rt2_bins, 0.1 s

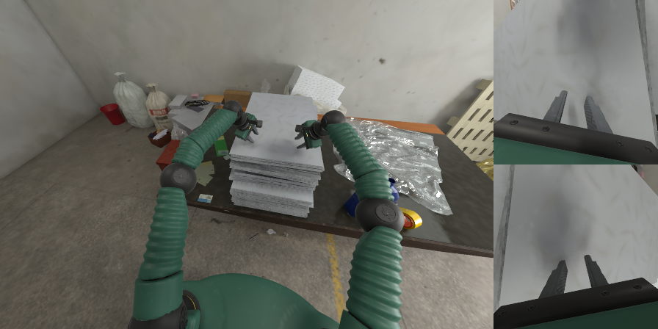R 778 -110 415, 52 23 -82, 75 33 57, 36. L 778 115 414, 52 -24 -82, -75 33 -57, 36. Base. Camera 114 16 939, 66 14 -74, 20 -98 0

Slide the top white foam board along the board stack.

0 128 128 126 128 128 128 172 128 128 126 128 128 128 172 128 128 128
